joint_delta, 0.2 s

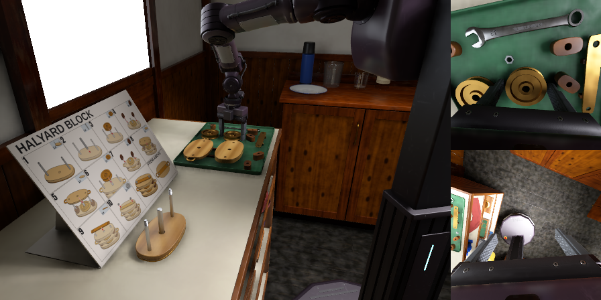R joints 137 35 -123 108 -76 35 157, 457 -165 1242, 0 0 -100, 0 -100 0, 110. L joints 69 55 -101 77 -59 -5 72, 479 372 877, 1 0 -100, -63 -78 0, 82. Torso joints 878. Base. Camera -689 613 1371, 89 -16 -42, -18 -98 0

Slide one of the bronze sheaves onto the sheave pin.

L500500501498500503499460 B500500500
